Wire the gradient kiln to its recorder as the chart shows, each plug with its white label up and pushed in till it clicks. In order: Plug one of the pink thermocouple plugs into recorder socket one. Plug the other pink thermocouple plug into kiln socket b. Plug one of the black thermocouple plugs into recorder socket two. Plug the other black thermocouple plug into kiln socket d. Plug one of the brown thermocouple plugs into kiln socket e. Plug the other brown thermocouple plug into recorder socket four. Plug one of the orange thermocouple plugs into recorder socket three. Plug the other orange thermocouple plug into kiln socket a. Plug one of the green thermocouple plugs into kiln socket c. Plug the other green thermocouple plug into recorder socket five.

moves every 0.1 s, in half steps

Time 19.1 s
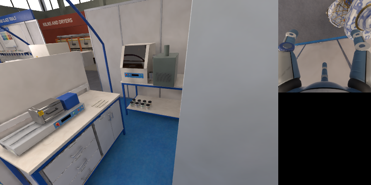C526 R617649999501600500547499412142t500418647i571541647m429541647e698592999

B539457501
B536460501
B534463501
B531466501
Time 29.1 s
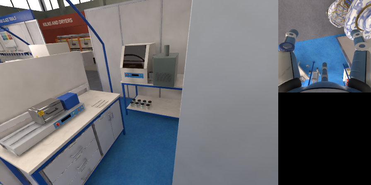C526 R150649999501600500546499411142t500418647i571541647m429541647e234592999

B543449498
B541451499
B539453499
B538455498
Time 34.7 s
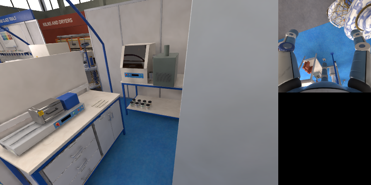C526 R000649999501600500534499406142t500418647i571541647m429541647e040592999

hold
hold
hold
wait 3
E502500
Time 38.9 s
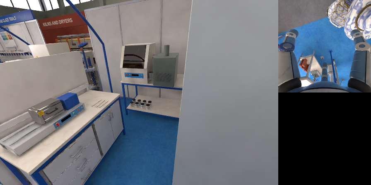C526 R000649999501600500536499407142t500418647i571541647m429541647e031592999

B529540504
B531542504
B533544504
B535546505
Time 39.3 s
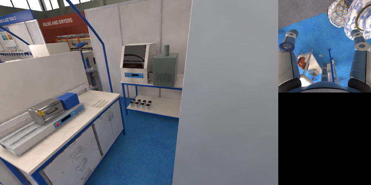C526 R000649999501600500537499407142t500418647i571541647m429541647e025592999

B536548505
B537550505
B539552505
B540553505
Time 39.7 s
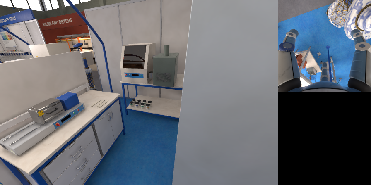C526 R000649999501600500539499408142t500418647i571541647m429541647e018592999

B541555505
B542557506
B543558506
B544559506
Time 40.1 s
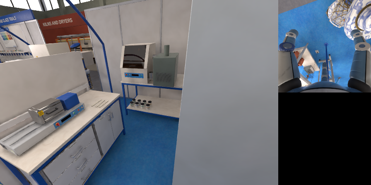C526 R000649999501600500540499408142t500418647i571541647m429541647e011592999

B545560506
B546561506
B546561506
B546562506
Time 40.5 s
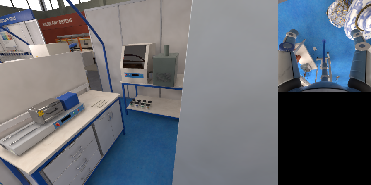C526 R000649999501600500542499409142t500418647i571541647m429541647e003592999

B546562506
B547563506
B547563507
B547563507
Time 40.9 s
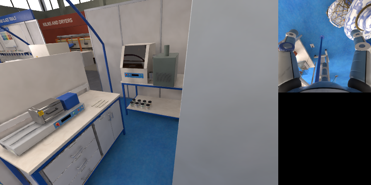C526 R000649999501600500544499410142t500418647i571541647m429541647e000592999

B546562506
B546562506
B546562506
B546561506
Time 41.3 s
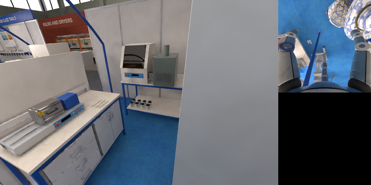C526 R000649999501600500545499411142t500418647i571541647m429541647e000592999

B545560506
B544559506
B543557506
B542556506
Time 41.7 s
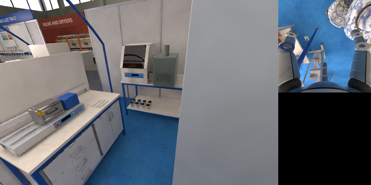C526 R000649999501600500547499412142t500418647i571541647m429541647e000592999

B541555505
B540554505
B539552505
B537549505
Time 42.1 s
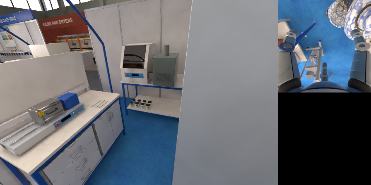C526 R000649999501600500548500412142t500418647i571541647m429541647e000592999

B535548505
B534546505
B533544504
B531541504
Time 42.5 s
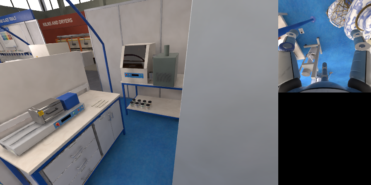C526 R000649996501600500549500413142t500418647i571541647m429541647e000592998

B529539504
B528537504
B526534503
B523531503
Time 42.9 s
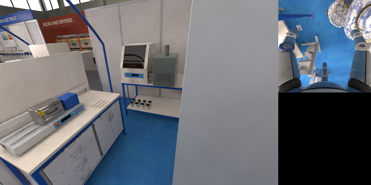C526 R000649973501600500550500414142t500418647i571541647m429541647e000592978

B521528503
B519526503
B517523502
B515520502
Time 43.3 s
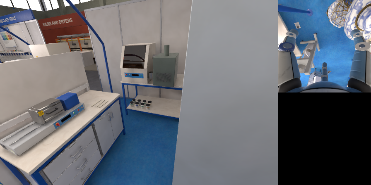C526 R000649960501600500551500414142t500418647i571541647m429541647e000592964

B513517502
B510513501
B508510501
B506508501
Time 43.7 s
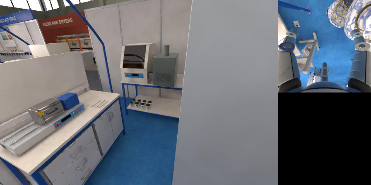C526 R000649953501600500551499414142t500418647i571541647m429541647e000592957

B503505501
B502502500
B503502500
B507505499
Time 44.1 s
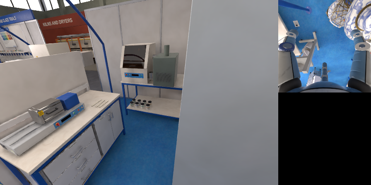C526 R000649951501600500551499414142t500418647i571541647m429541647e000592955

B511509499
B515513499
B519517499
B524520499
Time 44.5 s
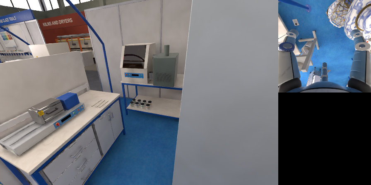C526 R000649943501600500551499414142t500418647i571541647m429541647e000592947

B528523499
B532526498
B535530498
B538533498
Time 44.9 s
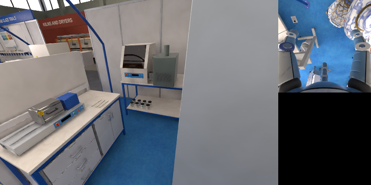C526 R000649926501600500551499414142t500418647i571541647m429541647e000592931

B542535498
B545537498
B547539498
B549541497
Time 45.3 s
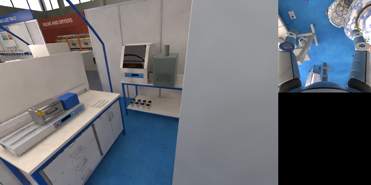C526 R000649906501600500550499413142t500418647i571541647m429541647e000592908

B551543497
B553544497
B554544497
B555546497
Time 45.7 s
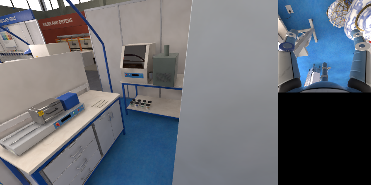C526 R000649876501600500549499413142t500418647i571541647m429541647e000592881

B555546498
B555546498
B555546497
B554546497
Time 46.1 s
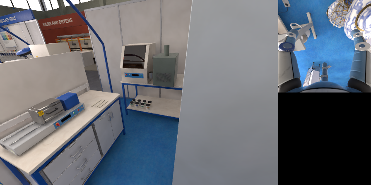C526 R000649848501600500549499413142t500418647i571541647m429541647e000592852

B553545497
B552543497
B551542497
B549540498
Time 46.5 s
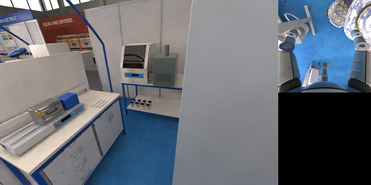C526 R000649822501600500548499412142t500418647i571541647m429541647e000592825

B546538498
B544537498
B541535498
B538531498
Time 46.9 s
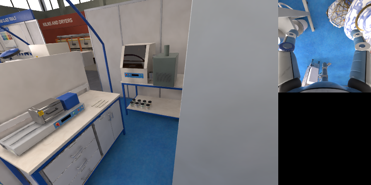C526 R000649800501600500547500412142t500418647i571541647m429541647e000592802

B534528498
B530526498
B527523499
B523519499
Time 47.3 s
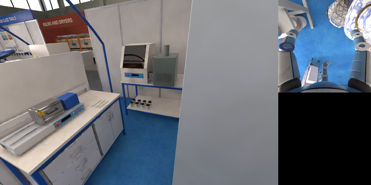C526 R000649785501600500547500412142t500418647i571541647m429541647e000592786

B518515499
B514512499
B510509499
B506505500
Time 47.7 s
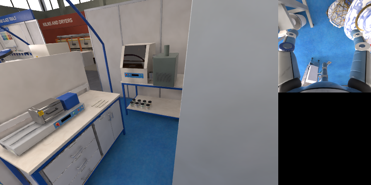C526 R000649779501600500547500412142t500418647i571541647m429541647e000592779

hold
B504503500
B508506499
B512510499
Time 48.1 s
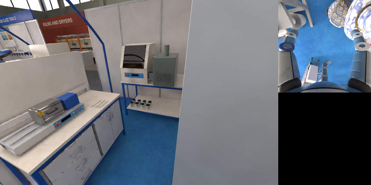C526 R000649776501600500547499412142t500418647i571541647m429541647e000592776

B516513499
B520517499
B524521499
B529524499
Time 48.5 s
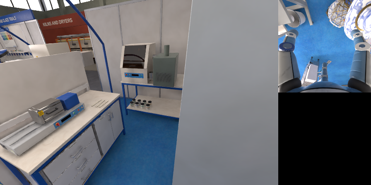C526 R000649765501600500546499411142t500418647i571541647m429541647e000592766

B533527499
B536530498
B539533498
B542536498
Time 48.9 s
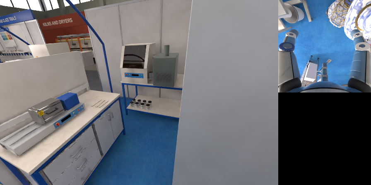C526 R000649747501600500546499411142t500418647i571541647m429541647e000592748

B545538498
B548540498
B550542498
B551543498
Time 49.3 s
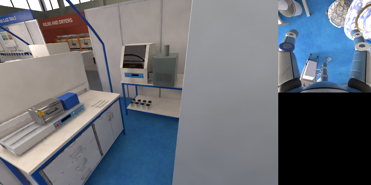C526 R000649722501600500545499411142t500418647i571541647m429541647e000592724

B553544497
B554545497
B555546498
B555547498
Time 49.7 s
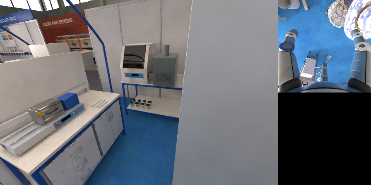C526 R000649696501600500545499411142t500418647i571541647m429541647e000592697

B555547497
B555546497
B555545498
B553544498
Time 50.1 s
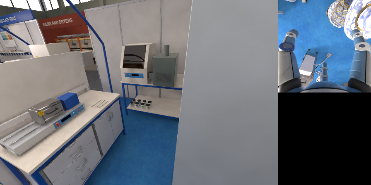C526 R000649672501600500544499410142t500418647i571541647m429541647e000592669

B552543497
B550542497
B548541498
B545538498
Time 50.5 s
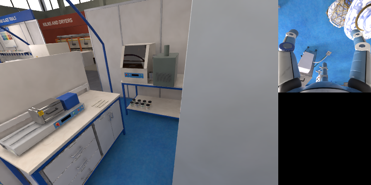C526 R000649644501600500543499410142t500418647i571541647m429541647e000592643

B543536498
B540534498
B537531498
B533528499
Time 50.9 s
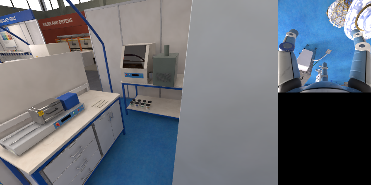C526 R000649624501600500543500410142t500418647i571541647m429541647e000592622

B530525499
B526521499
B522518499
B517515499
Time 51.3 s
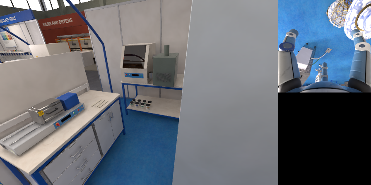C526 R000649612501600500543499410142t500418647i571541647m429541647e000592609

B513511499
B508507500
B504504500
B503503501
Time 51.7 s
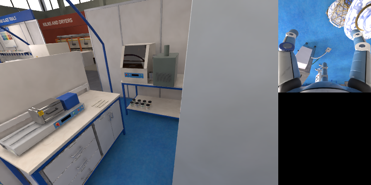C526 R000649609501600500543499410142t500418647i571541647m429541647e000592604

B506505503
B511509507
B517514511
B522519514
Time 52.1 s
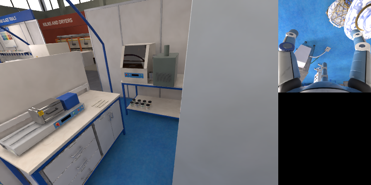C526 R000649600501600500545499411142t500418647i571541647m429541647e000592599

B527524517
B531528520
B536531522
B540535525
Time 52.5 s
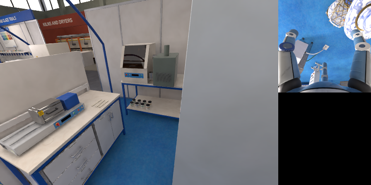C526 R000649578501600500550499413142t500418647i571541647m429541647e000592583

B543539527
B545542529
B548544531
B550545532
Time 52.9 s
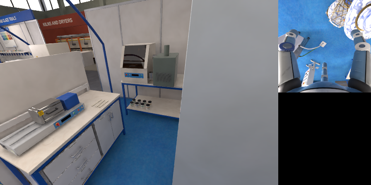C526 R000649545501600500557499418142t500418647i571541647m429541647e000592558

B552546532
B553547533
B552547533
B551547533
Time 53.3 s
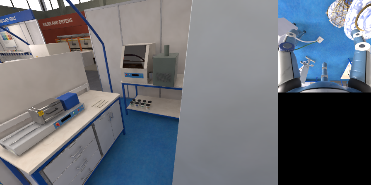C526 R000649508501600500565499424142t500418647i571541647m429541647e000592529

B550545532
B549544531
B547542530
B544539528
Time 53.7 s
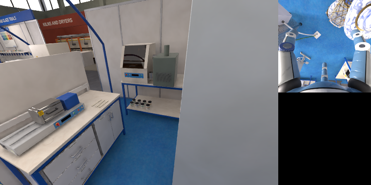C526 R000649472501600500572500430142t500418647i571541647m429541647e000592500

B541536525
B537533523
B533530521
B528525518
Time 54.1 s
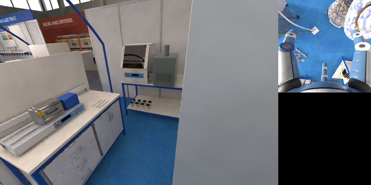C526 R000649449501600500576500435142t500418647i571541647m429541647e000592478

B524520515
B519516512
B513512508
B507507504
